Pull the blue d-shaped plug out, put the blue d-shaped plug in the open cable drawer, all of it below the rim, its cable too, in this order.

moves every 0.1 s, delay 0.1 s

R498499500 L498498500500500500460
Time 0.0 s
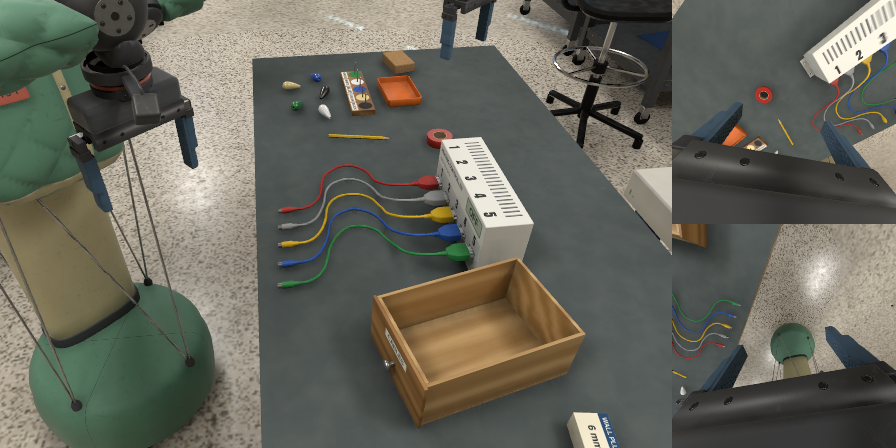C541 R444601384500600500432500427110e337564318 L562607501500600500432500427110e498573610

L496500493500498499460
L494503482499494498460
L491506468499489497460
L489509458499485496465
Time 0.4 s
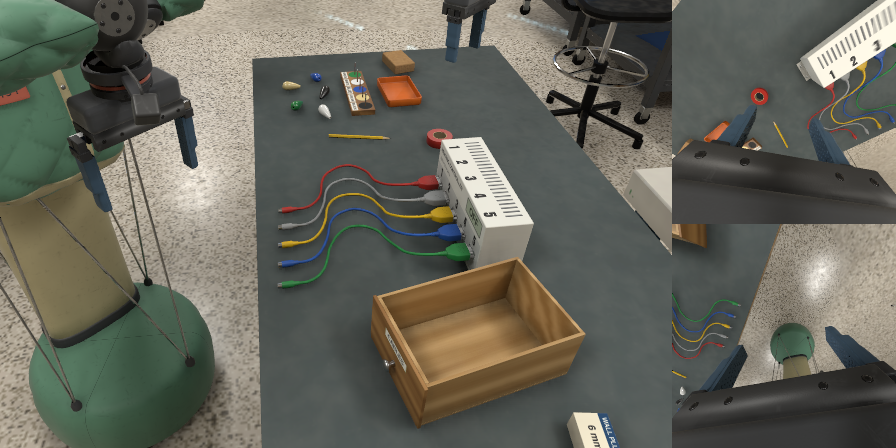C541 R443601384500600500432500427110e337564318 L560609494503600499438501421055e500571606

L487511451499483495500e517487466
L487512450498483494500e517488464
L487512449498482494500e517484459
L486511449498482495500e516482457
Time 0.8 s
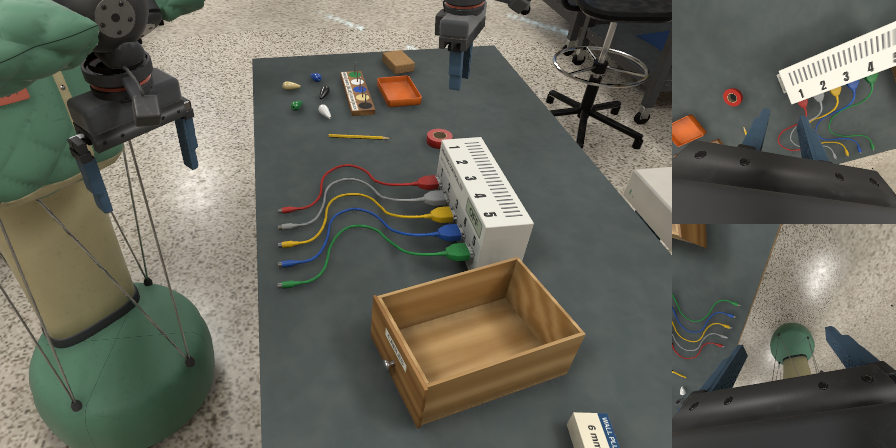C541 R444601384500600500432500427110e338564318 L555615473511599499461503408039e506565593

L486511450498482495500e515482454
L486512451497483494500e514483452
L487514450498483494500e513483449
L488515452498483495500e512486446
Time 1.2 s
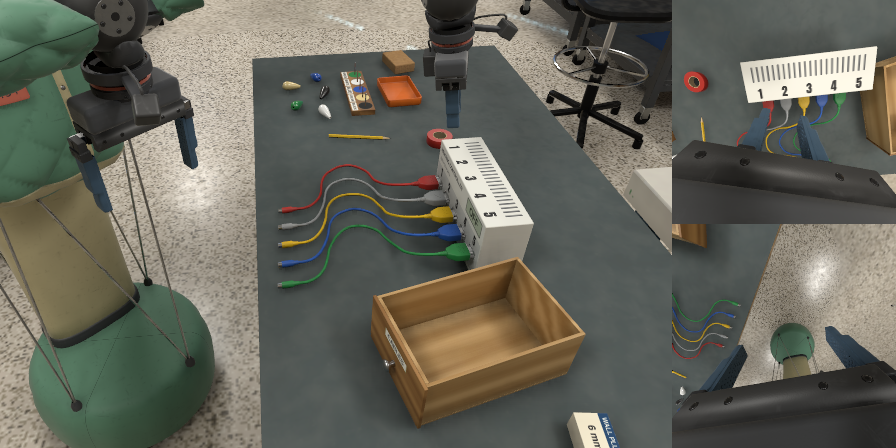C541 R443601384500600500432500427110e338564318 L550621451518598500486503401039e512557575

L488519452498483495500e512491443
L489522454498484495500e511495444
L492530464498487496500e510502450
L496539477498491497500e509510461
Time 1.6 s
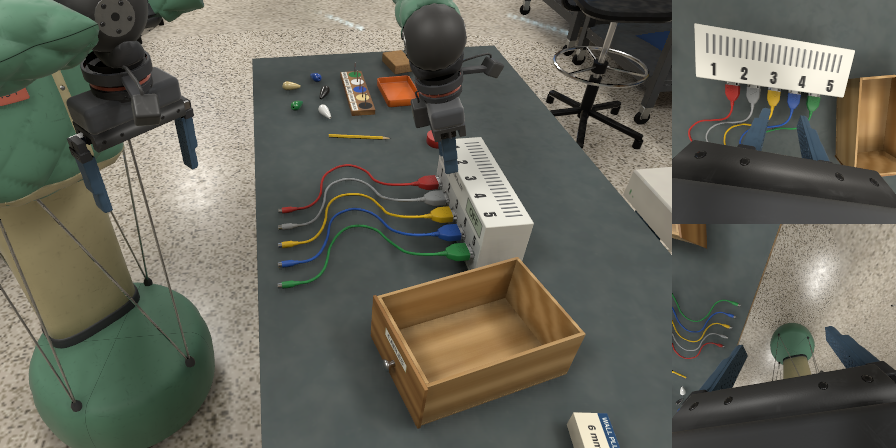C541 R444601384500600500432500427110e338563318 L547632432524597503509501400039e516554555

L500539490499496498500e508515475
L501532498e506514483
L501519501
L499506500
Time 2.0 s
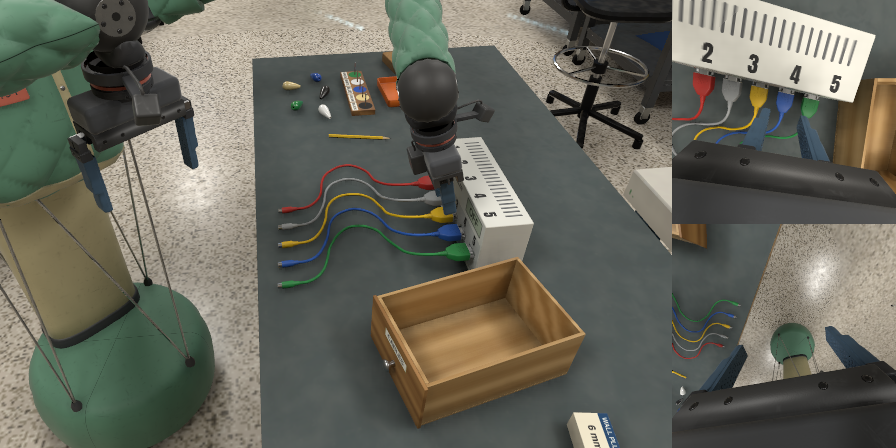C541 R444601384500600500432500427110e338564318 L548646430526597504513500401039e518558550

L498499499
hold
hold
hold
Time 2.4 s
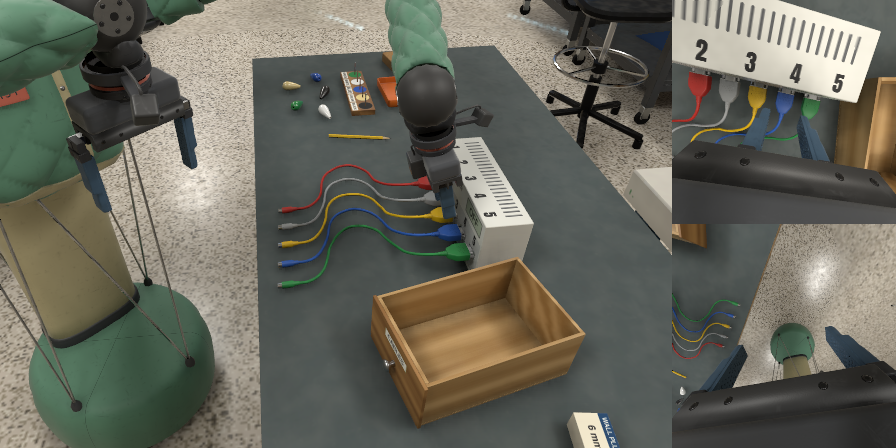C541 R443601384500600500431500427110e338564318 L547646430526597503513500401039e518559549

hold
L498497502
hold
hold
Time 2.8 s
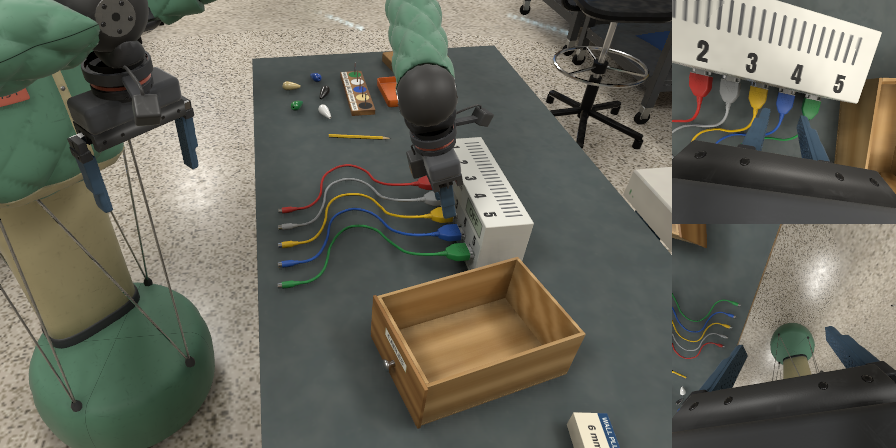C541 R444601384500600500432500427110e338564318 L547646430526597503513500401039e518559550

hold
L500507500e505514492
L502518500500499500500e508526492
L505525501
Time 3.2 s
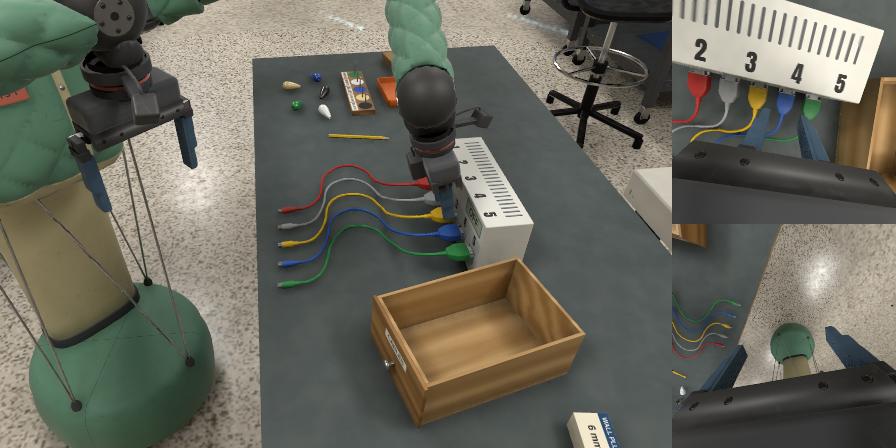C541 R443601384500600500432500427110e338563318 L548650430526597504513500401039e519563550

L506526501
L505523501
L505517501
L505513501
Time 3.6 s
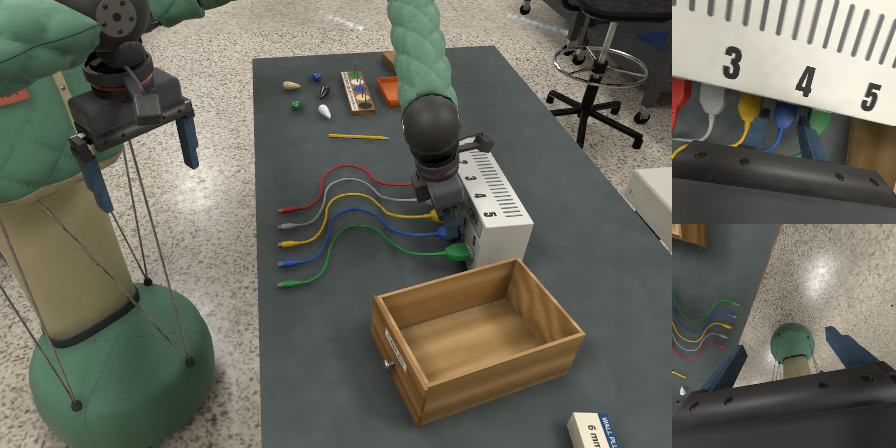C541 R444601384500600500432500427110e338563318 L551660430525597504514500401039e520569549

L504512501
L502507500
hold
L499498500
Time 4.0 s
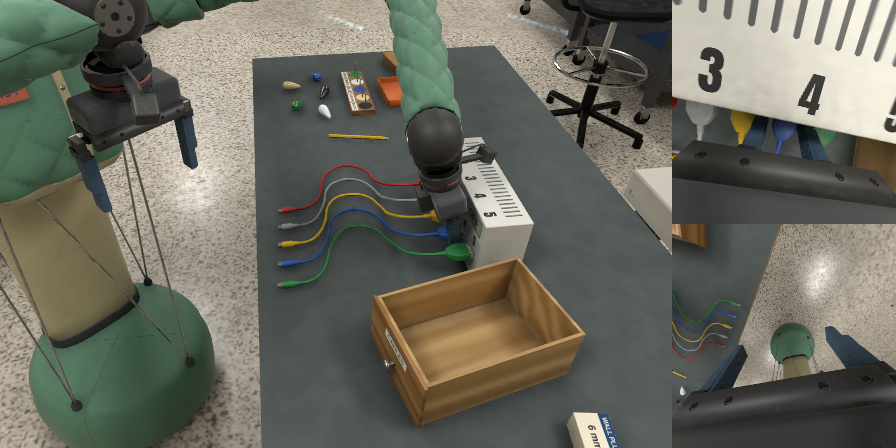C541 R444601384500600500432500427110e338563318 L552664430525597504513500401039e521571548

L498498501500500500461
Le501501491
hold
hold
hold
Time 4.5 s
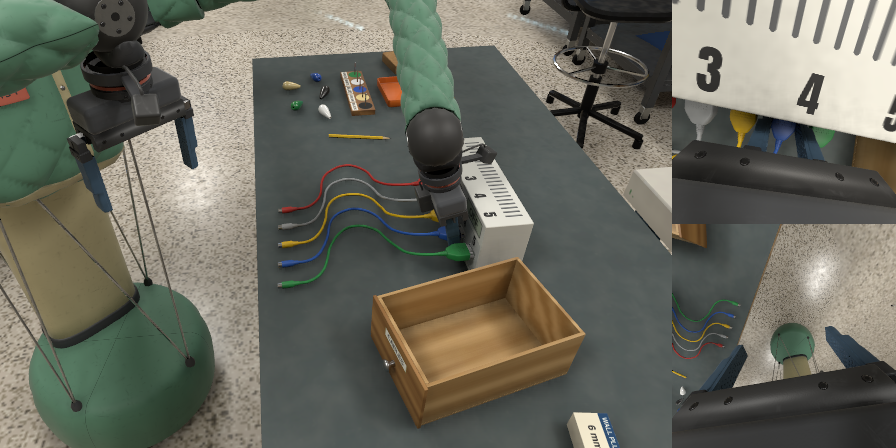C541 R443601384500600500432500427110e338563318 L552664430525597504513500401030e521570548

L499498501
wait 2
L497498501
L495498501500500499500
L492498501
